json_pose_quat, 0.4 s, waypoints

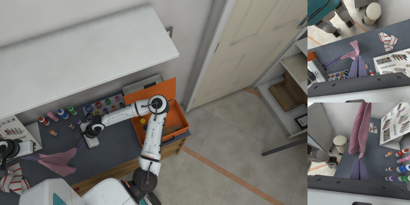R 413 -68 182, 12 63 -77, 98 -19 -1, 2. L 443 75 353, 0 0 -100, 43 90 0, 2. Base. Camera -14 -242 1281, 31 -26 -91, -65 -76 -1
{"right": {"position": [0.413, -0.068, 0.182], "rotation": [0.220, -0.725, -0.599, -0.261], "gripper": 0.002}, "left": {"position": [0.443, 0.075, 0.353], "rotation": [0.001, -0.220, -0.976, -0.001], "gripper": 0.002}, "base": [0.000, 0.000, 0.000]}

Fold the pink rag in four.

{"right": {"position": [0.393, -0.094, 0.225], "rotation": [0.142, -0.771, -0.594, -0.181], "gripper": 0.003}, "left": {"position": [0.447, 0.083, 0.343], "rotation": [0.001, -0.280, -0.960, 0.000], "gripper": 0.003}}
